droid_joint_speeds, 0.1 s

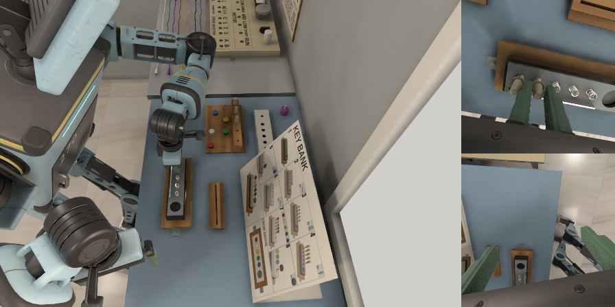R joints 139 68 -86 119 -70 108 -66, 394 -331 305, 0 -1 -100, -87 -50 0, 110. L joints 104 22 -89 119 79 -93 111, 366 40 86, 0 0 -100, 23 -97 0, 18. Torso joints 416. Base. Camera 609 -436 920, -9 55 -83, 98 19 2

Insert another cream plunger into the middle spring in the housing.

[0.00, 0.00, 0.00, 0.00, 0.00, 0.00, 0.00, 0.00, 0.13, 0.01, 0.17, 0.04, 0.22, -0.14, 0.02, 0.84, 0.000, 0.000, 0.000, 0.00]
